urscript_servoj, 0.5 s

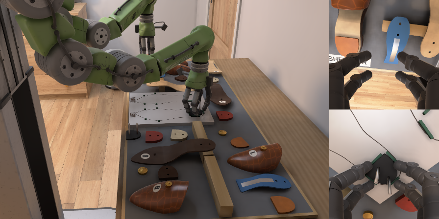R joints -37 17 37 48 133 129 122, 490 109 43, -1 -1 -100, 67 74 -1, 33, tips 18 -26 147, 18 23 146, -18 24 146, -18 -25 146. L joints 47 -33 87 62 67 -157 116, 319 461 128, -1 0 -100, 11 -99 0, 40, tips 18 28 146, 18 -28 146, -18 -28 146, -18 28 146. Torso joints 707. Base. Camera 300 -845 565, 7 87 -48, 100 -7 1
servoj([-0.6430, 0.2977, 0.6528, 0.8381, 2.3286, 2.2540, 2.1347]) # right
rq_move(189) # right
set_thumb([0.018, -0.026, 0.147]) # right
set_index([0.018, 0.023, 0.146]) # right
set_middle([-0.018, 0.024, 0.146]) # right
set_ring([-0.018, -0.025, 0.146]) # right
servoj([0.8279, -0.5753, 1.5113, 1.0811, 1.1697, -2.7333, 2.0314]) # left
rq_move(174) # left
set_thumb([0.018, 0.028, 0.146]) # left
set_index([0.018, -0.028, 0.146]) # left
set_middle([-0.018, -0.028, 0.146]) # left
set_ring([-0.018, 0.028, 0.146]) # left
set_torso([0.707])
set_base([0.000, 0.000, 0.0000])

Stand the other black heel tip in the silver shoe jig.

servoj([-0.6322, 0.2478, 0.8549, 0.8069, 2.1705, 2.4778, 1.9310]) # right
rq_move(175) # right
set_thumb([0.018, -0.028, 0.146]) # right
set_index([0.018, 0.028, 0.147]) # right
set_middle([-0.018, 0.027, 0.147]) # right
set_ring([-0.018, -0.027, 0.146]) # right
servoj([0.4637, -0.4939, 1.4995, 0.9980, 1.1247, -2.6769, 1.9686]) # left
rq_move(173) # left
set_base([0.000, 0.000, 0.0001])
